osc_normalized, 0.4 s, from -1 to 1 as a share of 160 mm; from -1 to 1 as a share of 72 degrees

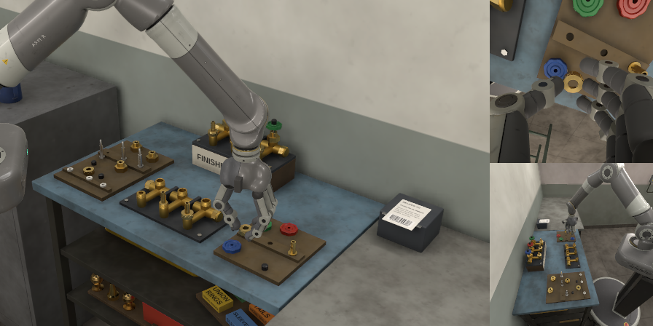R 634 -81 85, 1 0 -100, 87 -50 0, 24, tips 0 -22 175, 30 19 177, 0 25 178, -30 20 177. Base. Camera 324 -1283 917, 22 85 -48, 97 -24 2

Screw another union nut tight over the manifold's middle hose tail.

[-0.207, 0.234, 0.133, -0.003, -0.003, 0.573, 0.88, 0.000, 0.000, 0.000, 0.000, 0.000, 0.000, 0.000, 0.000, 0.000, 0.000, 0.000, 0.000, 0.000, 0.000, 0.000]
